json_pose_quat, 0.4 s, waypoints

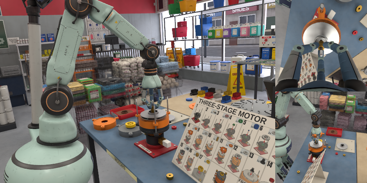R 374 -86 1012, 0 0 -100, 100 0 0, 13, tips 0 -15 146, 12 7 146, -12 7 146. Base. Camera -186 -898 1327, 50 83 -24, 85 -53 -8
{"arm": {"position": [0.374, -0.086, 1.012], "rotation": [0.003, -0.708, -0.707, 0.001], "gripper": 0.013, "thumb": [0.000, -0.015, 0.146], "index": [0.012, 0.007, 0.146], "middle": [-0.012, 0.007, 0.146]}, "base": [0.000, 0.000, 0.000]}

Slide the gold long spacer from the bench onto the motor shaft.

{"arm": {"position": [0.374, -0.086, 0.997], "rotation": [0.001, -0.707, -0.707, 0.000], "gripper": 0.000, "thumb": [0.000, -0.014, 0.145], "index": [0.011, 0.006, 0.145], "middle": [-0.010, 0.006, 0.145]}}
